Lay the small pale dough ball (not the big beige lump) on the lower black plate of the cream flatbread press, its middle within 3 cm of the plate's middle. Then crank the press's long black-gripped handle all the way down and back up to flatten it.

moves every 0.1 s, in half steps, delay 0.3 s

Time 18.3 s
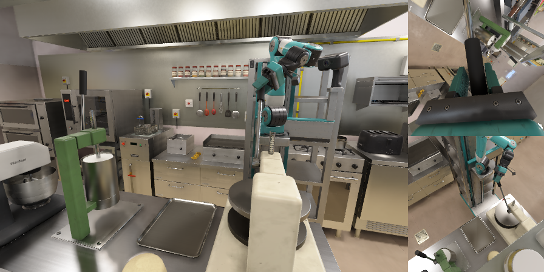C514 R553505452423563495452437439035e598450517

R505564529495532523500
R506562523495532523500
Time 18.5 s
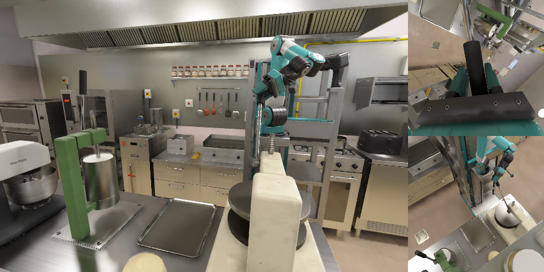C514 R554511457417556502451431447035e599450512

R506562523494534520500
R507562522494534520500
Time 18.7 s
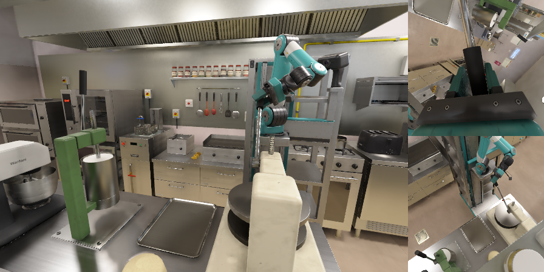C514 R554516459415552508451427453035e602451505

R507560519492534519500
R509566520490534520500
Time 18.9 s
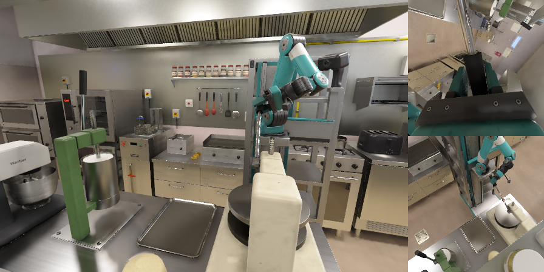C514 R555523462412544517453422459035e605453495

R509570520488534518500
R509572520485530516500
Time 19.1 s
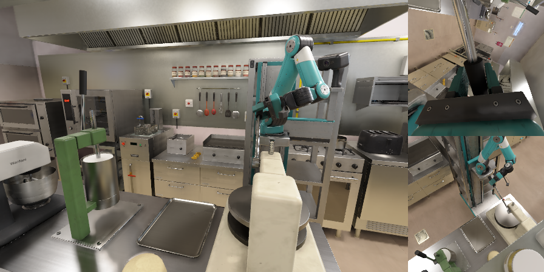C514 R555530465412537529455417469035e608457485

R508574517483526515500
R507566512482522512500
